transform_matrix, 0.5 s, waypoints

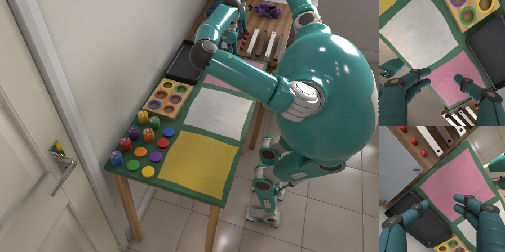R 395 -285 171, 0 0 -100, -80 59 0, 45, tips 0 -32 145, 12 30 146, -12 30 146. L 383 -62 196, -1 0 -100, 76 -65 -1, 44, tips 0 32 145, 12 -29 146, -12 -29 146. Base. Camera 181 1010 1009, 21 -62 -76, -94 -33 1
right matrix: -0.594 -0.805 0.002 0.395 -0.805 0.594 0.003 -0.285 -0.004 0.001 -1.000 0.171; gripper: 0.045; thumb: 0.000 -0.032 0.145; index: 0.012 0.030 0.146; middle: -0.012 0.030 0.146
left matrix: 0.646 0.763 -0.009 0.383 0.763 -0.646 0.001 -0.062 -0.005 -0.007 -1.000 0.196; gripper: 0.044; thumb: 0.000 0.032 0.145; index: 0.012 -0.029 0.146; middle: -0.012 -0.029 0.146
base: 0.000 0.000 0.000

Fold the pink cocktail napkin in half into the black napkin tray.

right matrix: -0.285 -0.958 -0.007 0.366 -0.958 0.285 0.007 -0.295 -0.005 0.008 -1.000 0.134; gripper: 0.050; thumb: 0.000 -0.034 0.145; index: 0.012 0.033 0.146; middle: -0.012 0.033 0.146
left matrix: 0.363 0.932 -0.008 0.366 0.932 -0.363 -0.005 -0.118 -0.008 -0.005 -1.000 0.154; gripper: 0.050; thumb: 0.000 0.034 0.145; index: 0.012 -0.033 0.147; middle: -0.012 -0.033 0.147
